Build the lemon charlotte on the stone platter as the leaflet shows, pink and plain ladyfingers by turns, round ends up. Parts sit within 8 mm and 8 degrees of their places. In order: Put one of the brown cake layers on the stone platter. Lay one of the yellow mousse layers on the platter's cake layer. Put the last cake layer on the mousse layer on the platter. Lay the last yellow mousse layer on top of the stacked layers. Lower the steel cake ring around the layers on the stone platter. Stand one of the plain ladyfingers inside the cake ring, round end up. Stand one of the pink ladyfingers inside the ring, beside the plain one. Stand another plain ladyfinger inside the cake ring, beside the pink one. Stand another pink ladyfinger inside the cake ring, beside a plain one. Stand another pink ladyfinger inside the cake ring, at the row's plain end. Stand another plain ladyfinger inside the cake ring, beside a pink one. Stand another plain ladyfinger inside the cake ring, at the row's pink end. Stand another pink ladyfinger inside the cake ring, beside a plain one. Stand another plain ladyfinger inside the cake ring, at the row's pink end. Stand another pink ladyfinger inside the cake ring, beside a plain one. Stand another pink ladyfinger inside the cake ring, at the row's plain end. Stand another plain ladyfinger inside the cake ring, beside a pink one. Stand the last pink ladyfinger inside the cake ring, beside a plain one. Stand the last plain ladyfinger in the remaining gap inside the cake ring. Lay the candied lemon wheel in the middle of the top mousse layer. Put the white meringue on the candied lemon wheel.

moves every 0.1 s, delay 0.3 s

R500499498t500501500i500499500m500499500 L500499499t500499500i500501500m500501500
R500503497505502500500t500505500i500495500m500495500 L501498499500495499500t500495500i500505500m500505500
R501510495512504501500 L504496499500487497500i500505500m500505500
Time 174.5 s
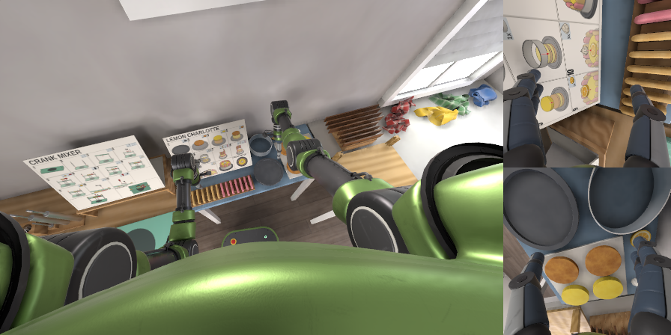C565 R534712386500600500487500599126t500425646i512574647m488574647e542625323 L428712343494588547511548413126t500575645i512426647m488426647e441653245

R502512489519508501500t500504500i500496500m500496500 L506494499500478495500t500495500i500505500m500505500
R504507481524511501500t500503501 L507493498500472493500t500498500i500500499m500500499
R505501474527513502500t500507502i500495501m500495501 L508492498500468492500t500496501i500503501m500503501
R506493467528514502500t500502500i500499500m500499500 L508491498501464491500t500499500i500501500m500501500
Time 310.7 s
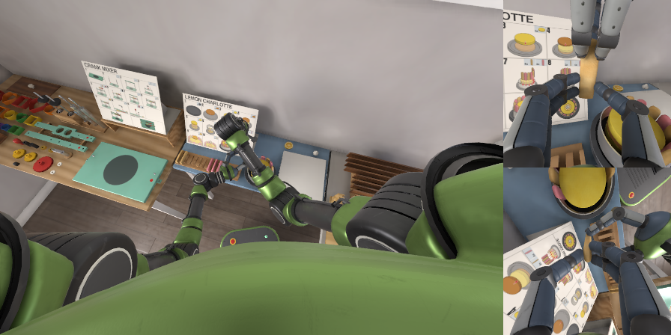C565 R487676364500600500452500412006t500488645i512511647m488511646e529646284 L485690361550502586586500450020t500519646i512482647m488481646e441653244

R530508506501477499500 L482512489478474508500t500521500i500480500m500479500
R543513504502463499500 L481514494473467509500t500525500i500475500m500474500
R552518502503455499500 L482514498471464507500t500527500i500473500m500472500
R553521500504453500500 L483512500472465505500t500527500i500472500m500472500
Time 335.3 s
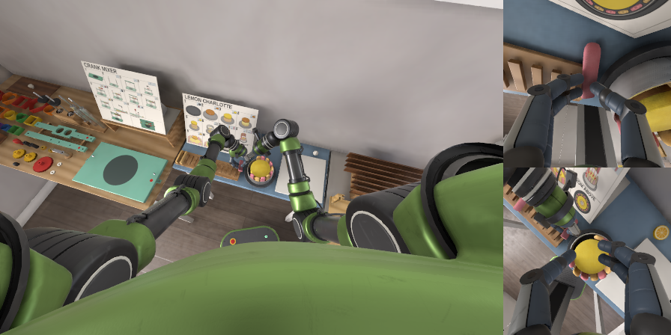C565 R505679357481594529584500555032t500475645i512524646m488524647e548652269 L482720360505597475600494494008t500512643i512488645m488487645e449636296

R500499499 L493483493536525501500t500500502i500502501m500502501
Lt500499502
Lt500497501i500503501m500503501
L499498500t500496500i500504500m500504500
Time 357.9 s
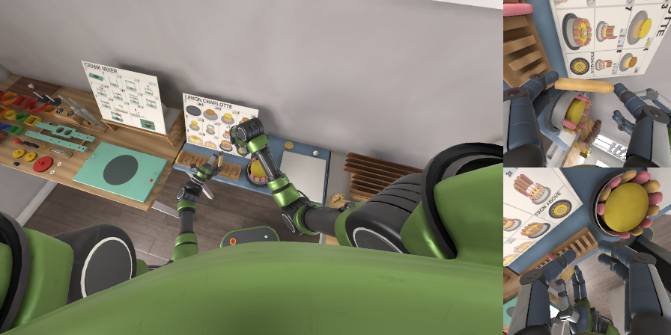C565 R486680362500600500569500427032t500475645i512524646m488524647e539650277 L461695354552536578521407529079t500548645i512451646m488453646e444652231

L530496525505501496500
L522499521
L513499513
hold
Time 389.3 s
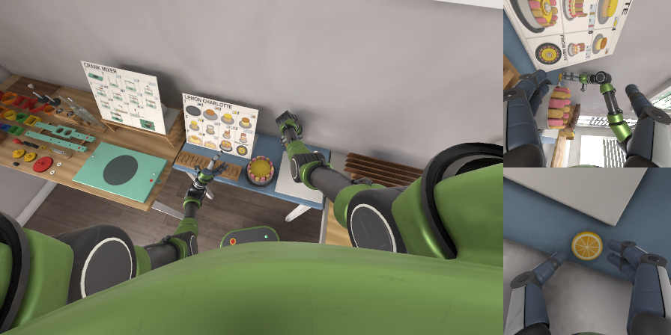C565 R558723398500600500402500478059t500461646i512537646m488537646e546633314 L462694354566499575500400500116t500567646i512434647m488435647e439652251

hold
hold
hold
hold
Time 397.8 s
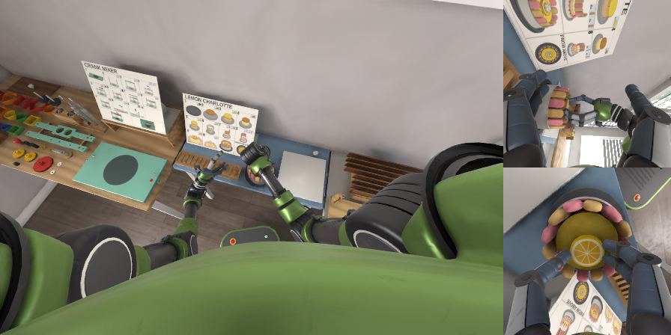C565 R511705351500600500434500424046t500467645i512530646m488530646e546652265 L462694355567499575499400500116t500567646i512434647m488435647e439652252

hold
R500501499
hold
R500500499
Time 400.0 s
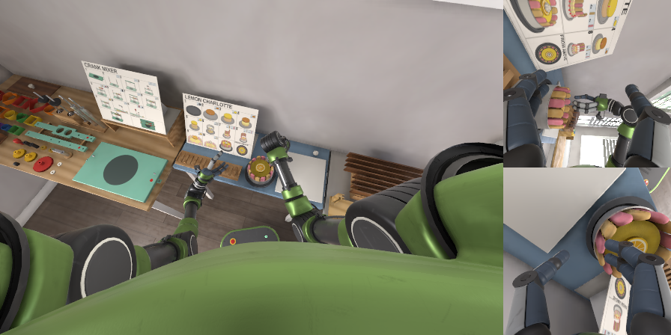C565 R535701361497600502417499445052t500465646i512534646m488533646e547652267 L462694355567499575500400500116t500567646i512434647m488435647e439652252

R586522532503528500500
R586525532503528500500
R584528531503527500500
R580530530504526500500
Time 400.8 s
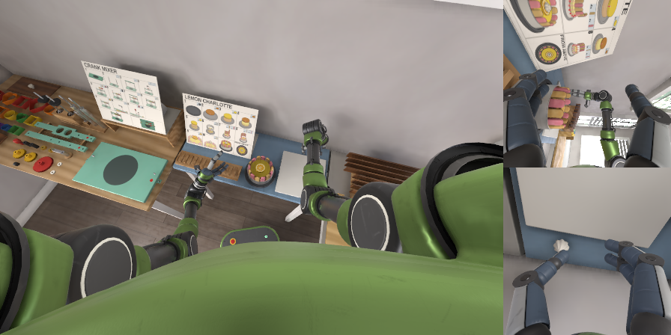C565 R584713379497600508400497496052t500465646i512534646m488533646e555647289 L462694354567499575500400500116t500567646i512434647m488435647e439652251

hold
hold
hold
hold
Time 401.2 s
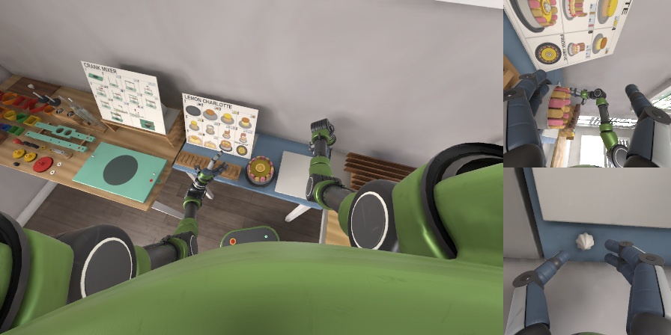C565 R597719384498599510401497511052t500465646i512534646m488533646e560643298 L462694354567499575500400500116t500567646i512434647m488435647e439652251

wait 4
R499498499
hold
hold
hold
R500503499
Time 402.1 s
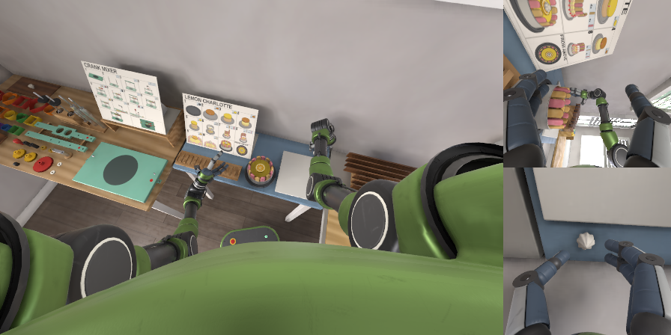C565 R597719384499599510401498511052t500465646i512534646m488533646e561643298 L462693354567499575500400500116t500567646i512434647m488435647e439652251

R500508498
R501515497
R501521497
R500520497
R500516498
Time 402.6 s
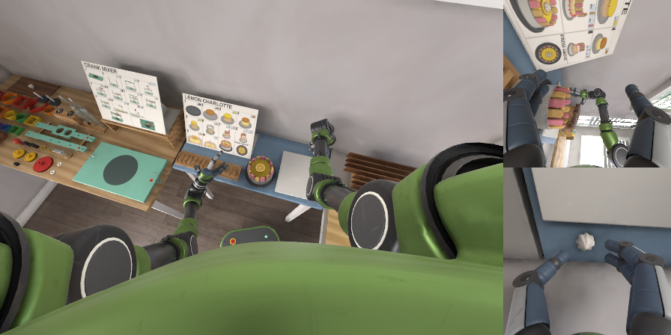C565 R597720384499599510401497511052t500465646i512534646m488533646e561643298 L462694354567499575500400500116t500567646i512434647m488435647e439652251

hold
hold
hold
hold
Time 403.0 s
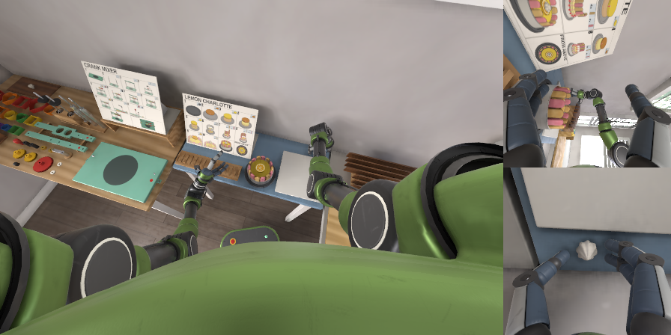C565 R597727383499599510401497511052t500465646i512534646m488533646e561642300 L462694354567499575500400500116t500567646i512434647m488435647e439652251

Rt500504500i500496500m500496500
Rt500505500i500495500m500495500
Rt500505500
Rt500505500i500495500m500495500
Rt500505500i500495500m500495500
Rt500505500i500495500
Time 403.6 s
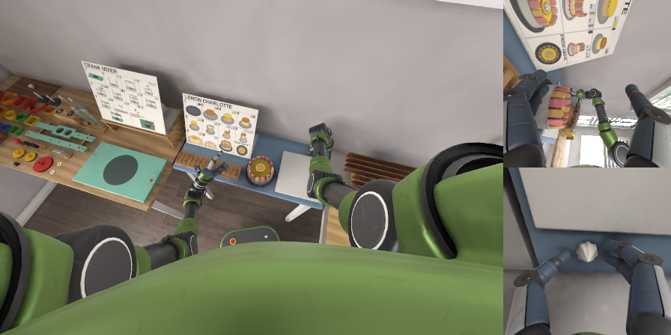C565 R597727383499599510401498511049t500466646i512532646m488532646e561641301 L462694354567499575500400500116t500567646i512434647m488435647e439652251

Rt500505500i500495500m500496500
Rt500505500i500495500m500496500
Rt500505500i500495500m500496500
Rt500505500i500495500m500496500
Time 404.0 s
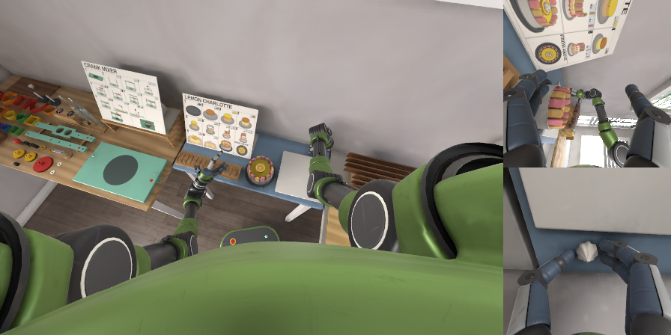C565 R597727383499599510401498511036t500472646i512526646m488526646e561641300 L462694354567499575500400500116t500567646i512434647m488435647e439652251

Rt500505500i500495500m500496500
Rt500503500i500499500m500496500
Rt500500499i500501500m500496500
Rt500502499i500498499m500499500
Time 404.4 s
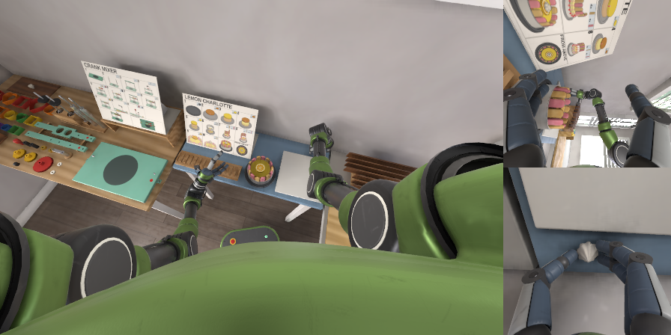C565 R597727383499599510401498511027t500477646i512521646m488522646e561642300 L462693354567499575500400500116t500567646i512434647m488435647e439652251

Rt500505498i500496499m500499499
Rt500505499
hold
Rm500498499
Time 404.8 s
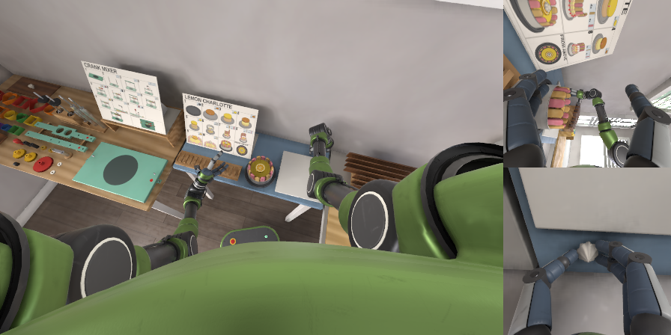C565 R597727383499599510401498511024t500478645i512520647m488519647e561642300 L462694354567499575500400500116t500567646i512434647m488435647e439652251

hold
hold
R499497499
R499493499
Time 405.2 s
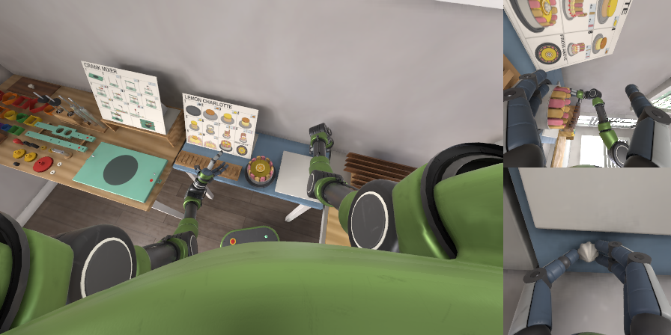C565 R597727383499599510401497511023t500480645i512520647m488520646e561642300 L462693354567499575500400500116t500567646i512434647m488435647e439652251

R499483499
R497473498
R488465494500498500500
R476462490500495500500
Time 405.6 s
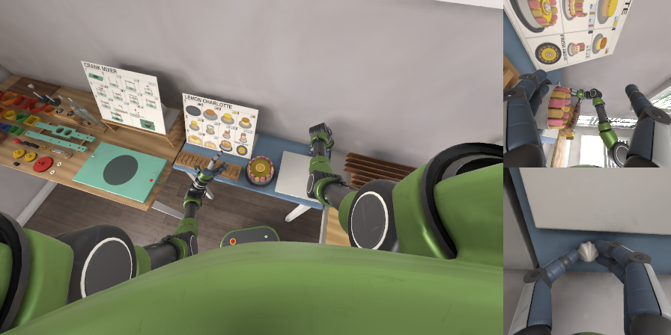C565 R597726383499599510401497511023t500480645i512520647m488520646e561642300 L462694354567499575500400500116t500567646i512434647m488435647e439652251

R462464484500491500500
R451469480500488500500
R444473477500487500500
R440476476500486500500
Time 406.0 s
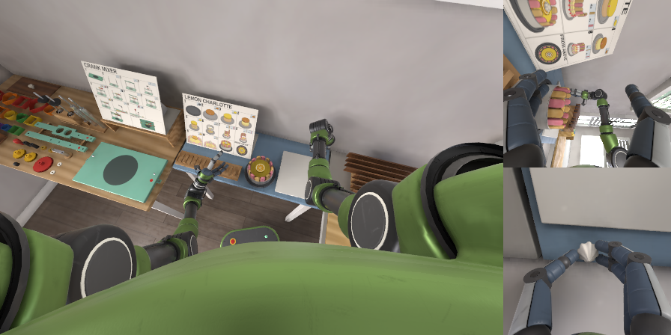C565 R595718382499599511400498510023t500480645i512520647m488520646e559644295 L462694354567499575500400500116t500567646i512434647m488435647e439652251

R439479475500486501500
R438481475500486501500
R438482474499486501500
R438484475499485501500
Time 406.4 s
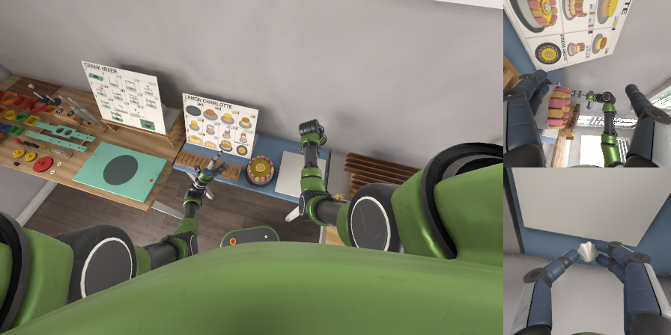C565 R577708376498599511400498495023t500480645i512520647m488520646e554649284 L462693354567499575500400500116t500567646i512434647m488435647e439652251

R437485474499485500500
R437487474500485500500
R437489475500485501500
R437491474500485501500
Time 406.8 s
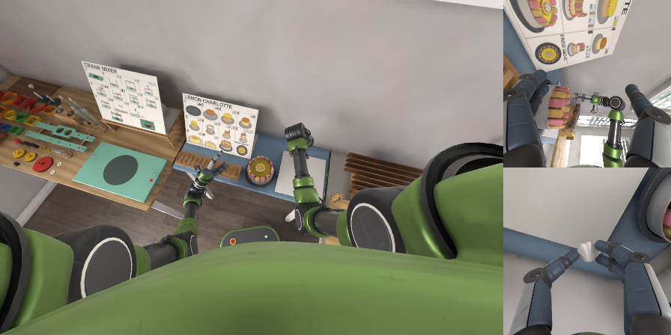C565 R560703370496599510402498482023t500480645i512520647m488520646e550651275 L462693355567499575500400500116t500567646i512434647m488435647e439652251

R437493474500485501500
R437494474500485501500
R437497475500485501500
R440499476499486501500
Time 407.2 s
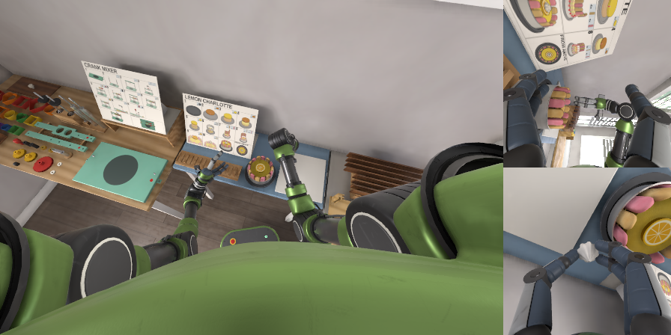C565 R538700361495599509406498465023t500480645i512520647m488520646e548652268 L462694355567499575499400500116t500567646i512434647m488435647e439652252

R449501479499488501500
R461502484500491501500
R476502489500494501500
R488501494
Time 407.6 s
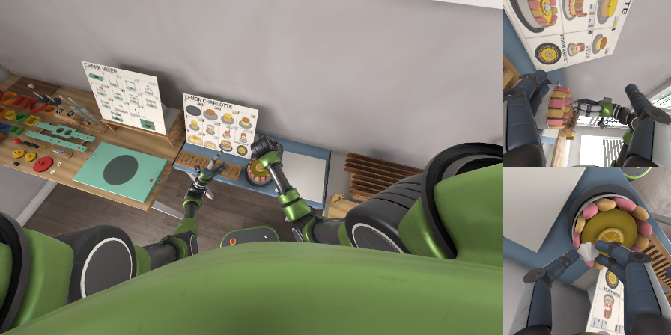C565 R521699355493599508412498452023t500480645i512520647m488520646e547652265 L462694355566499575499400500116t500567646i512434647m488435647e439652252

hold
hold
hold
hold
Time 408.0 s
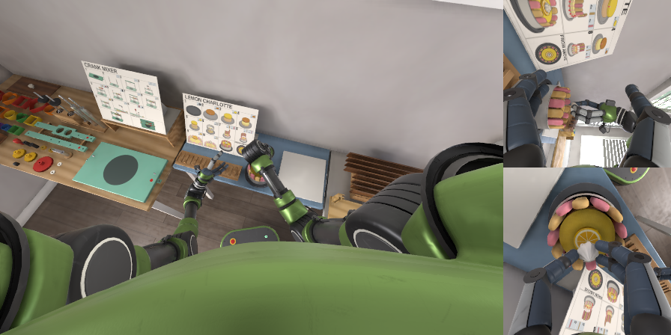C565 R511699351492599507416498445023t500480645i512520647m488520646e546652264 L462694355567499575499400500116t500567646i512434647m488435647e439652252

hold
R500503499
R500508500
R500514500
R500518500
R500517499
R501513499
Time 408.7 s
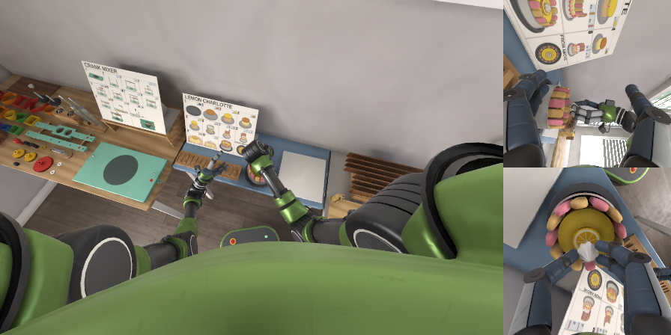C565 R511700351492599507417497445023t500480645i512520647m488520646e546652264 L462694355567499575499400500116t500567646i512434647m488435647e439652252

hold
hold
R500501499
hold
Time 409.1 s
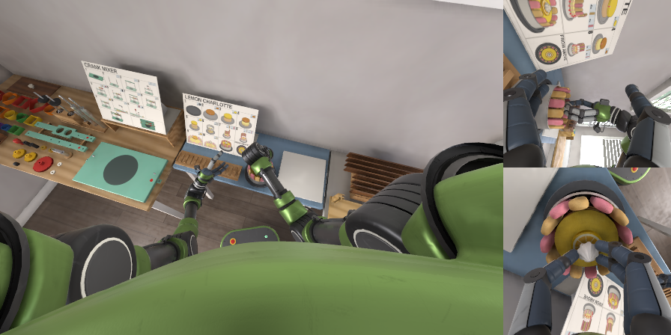C565 R511705351492599507417497445023t500480645i512520647m488520646e546652264 L462694355567499575500400500116t500567646i512434647m488435647e439652252

hold
hold
R500499499t500501500i500498499m500499500
Rt500501500i500500501m500499500
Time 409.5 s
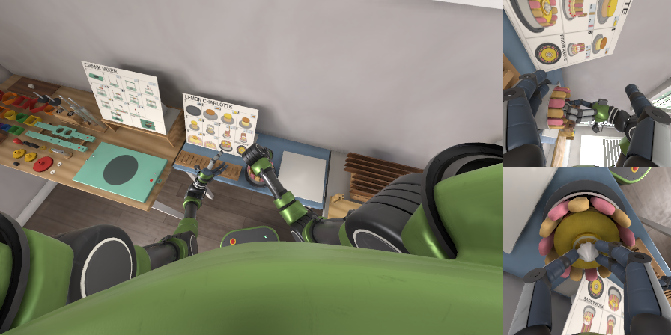C565 R511706351492599507417497445023t500480645i512520647m488520646e546652264 L462694355567499575499400500116t500567646i512434647m488435647e439652252

Rt500498500i500502500m500502500
R501498499t500497500i500503500m500503500
R501494499t500497500i500503500m500503500
R501488499i500503500
R500476499t500498500
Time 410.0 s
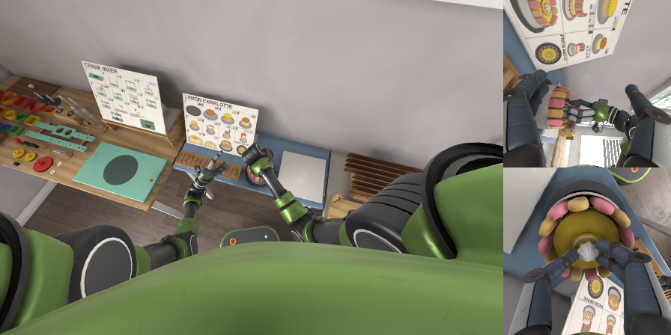C565 R511706351492599507417497445025t500479646i512520647m488520646e546652264 L462694355567499575499400500116t500567646i512434647m488435647e439652252

R500466499
R500463500m500501500
R500468499
R501479499
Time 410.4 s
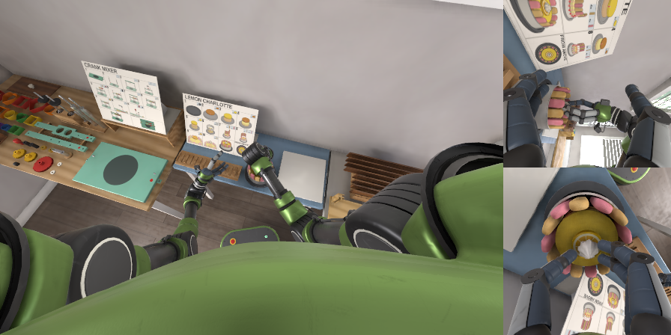C565 R511703351492599507417497445031t500476646i512524647m488523646e546652264 L462694355567499575499400500116t500567646i512434647m488435647e439652252

hold
hold
hold
hold
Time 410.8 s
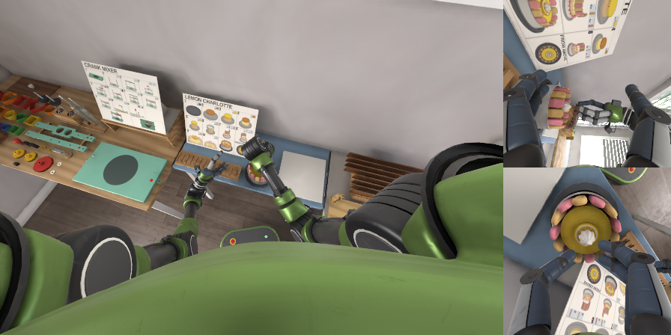C565 R511694351492599508417497445032t500475646i512524647m488524646e546652265 L462694355567499575499400500116t500567646i512434647m488435647e439652252

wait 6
R510498496t500492500i500508500m500508500
R520495493t500483500i500516500m500517500
R539491487t500476500i500524500m500524500
R554486483t500478500i500523500m500523500
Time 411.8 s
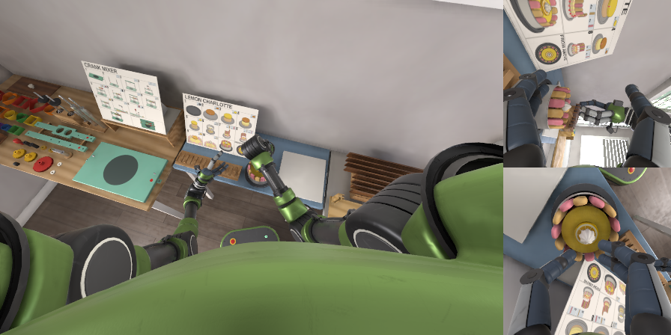C565 R511692351492599507417497445032t500475646i512524647m488524646e546652265 L462694355567499575499400500116t500567646i512434647m488435647e439652252

R565484479
R568483478i500508499
R559486481
R545489485
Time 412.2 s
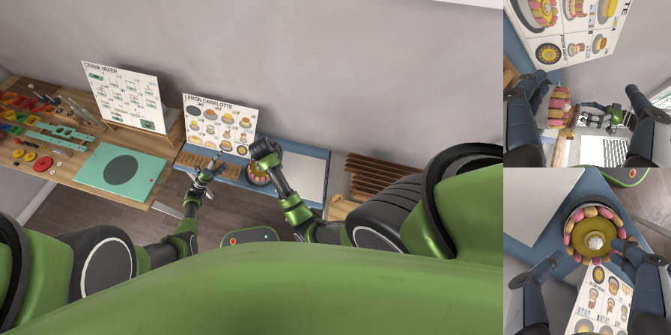C565 R518691349492599507417497445068t500456646i512542647m488542647e549653260 L462694355567499575499400500116t500567646i512434647m488435647e439652251

R527493490
R514496494
hold
R502499499
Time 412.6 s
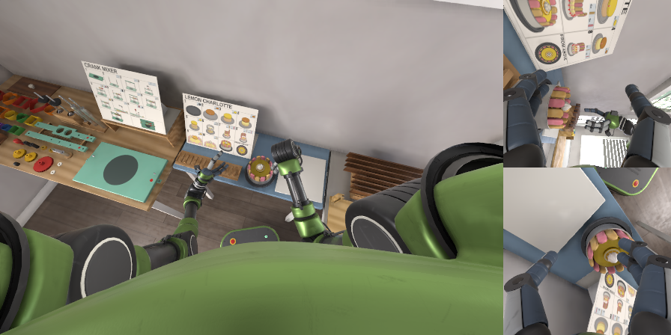C565 R537686343491599507417496445089t500447646i512553647m488553647e553652250 L462693355567499575500400499116t500567646i512434647m488435647e439652252

hold
hold
hold
R499500499503507500500t500507500i500491500m500491500
R498501498507515502500t500511500i500488500m500488500
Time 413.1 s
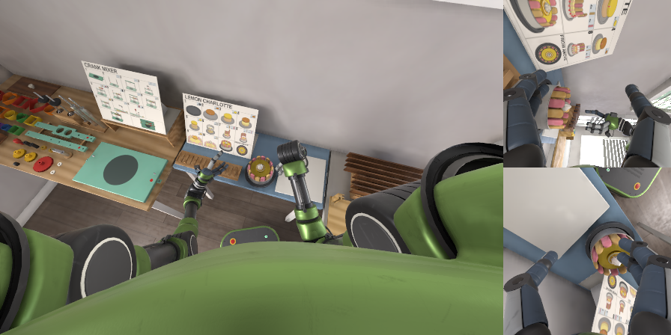C565 R542685342492599507417497445090t500446646i512553647m488553647e553652247 L462694355567499575500400500116t500567646i512434647m488435647e439652252

R496503497514528504500t500511500i500488500m500488500
R495505497519539507500t500511500i500488500m500488500
R493506497522547511500t500511500i500488500m500488500
R493507497522551516500t500512500i500488500m500488500
R493507498521553520500t500512500i500488500m500488500
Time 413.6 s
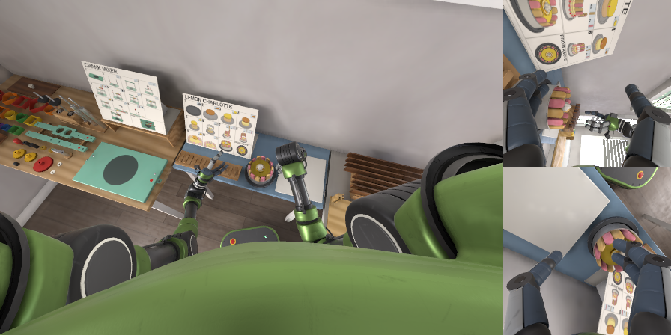C565 R541685342492599514410499456071t500455646i512543647m488543647e554652246 L462694355567499575500400500116t500567646i512434647m488435647e439652252

R493507498520553524500t500503499i500498500m500498500
R493507498517553528500t500507498i500495499m500495499
R493507498515551532500t500502500i500499500m500499500
R494507498511550535500t500507499i500495499m500495499
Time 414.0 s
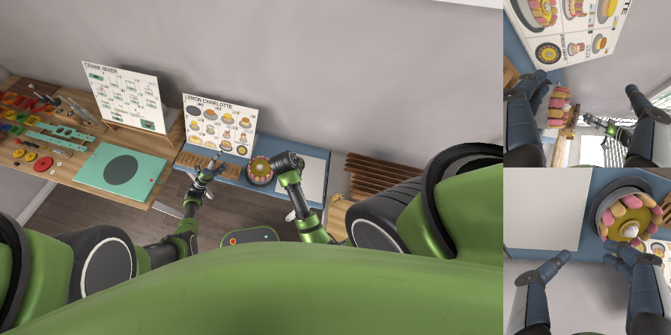C565 R539687342492593537400493497048t500467646i512532647m488531647e557651241 L462693355567499575500400500116t500567646i512434647m488435647e439652252

R494507498508549537500t500501501i500498501m500498501
R493507499504548539500t500503500i500497500m500497500
R492507500501547541500t500507498i500494499m500494499
R492507500497546542500t500500501i500499500m500499500
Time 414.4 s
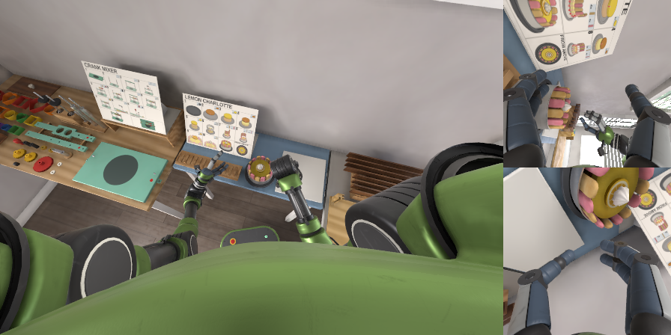C565 R536690342493580560424457549036t500474645i512526646m488526646e558650238 L462694355567499575500400500116t500567646i512434647m488435647e439652252

R492507500494545542500t500498500
R492506500490545541500t500496501
R492506500487545540500
R492505500484546538500m500501500
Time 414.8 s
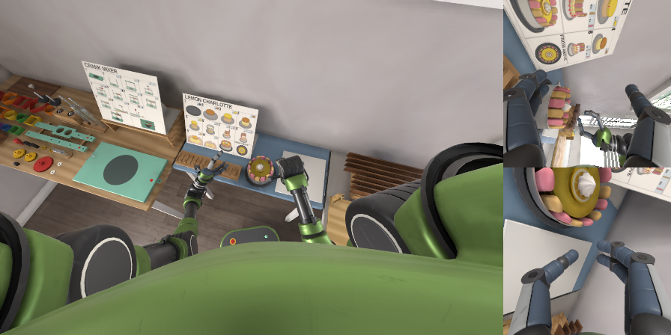C565 R534692342493575566480434572026t500479644i512522646m488521646e556650236 L462694355567499575500400500116t500567646i512434647m488435647e439652252

R492505501481546536500
R492505501478547533500
R492505502476548530500
R492506501474550526500
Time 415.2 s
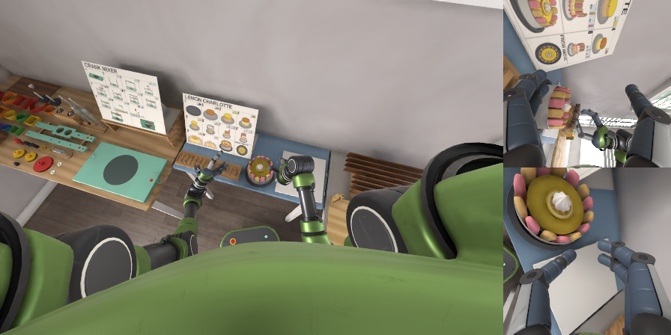C565 R532694343492578562543447573031t500475645i512524647m488523647e553650236 L462694355567499575500400500116t500567646i512434647m488435647e439652252

R491505501473551522500
R491505501473552518500
R491505501472553513500
R491505502473554509500
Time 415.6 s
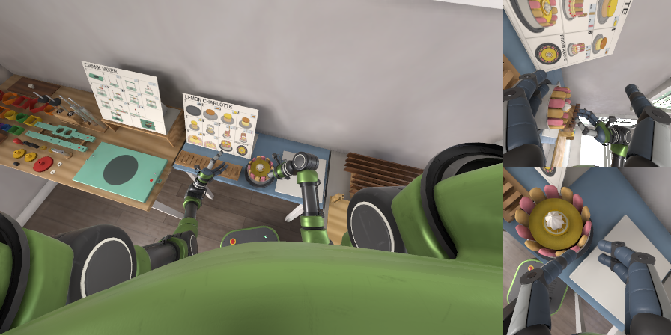C565 R529696343492588546587484547032t500475645i512524647m488524647e551651240 L462694355566499575500400500116t500567646i512434647m488435647e439652252

R491505502474552505500
R492504502478545502500
R493503501483534500500
R496501500490522499500
